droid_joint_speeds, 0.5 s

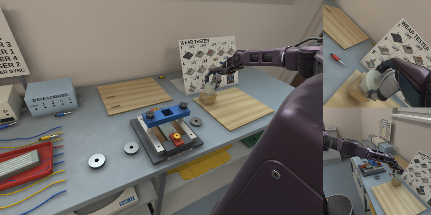R joints 87 55 -113 56 109 -29 -8, 612 -419 113, 2 0 -100, 100 5 2, 48, tips 12 9 105, 20 70 105, 6 70 105, -8 34 51, -17 33 46. Torso joints 715. Base. Camera 82 154 514, 69 -39 -61, -44 -90 7

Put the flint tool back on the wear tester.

[0.38, 0.05, -0.17, 0.17, -0.07, -0.23, 0.17, 0.58, 0.002, 0.002, -0.002, 0.000, 0.000, 0.000, 0.000, 0.002, 0.002, 0.000, 0.001, -0.005, -0.002, 0.001, -0.005, 0.000, 0.000, 0.000, 0.000]
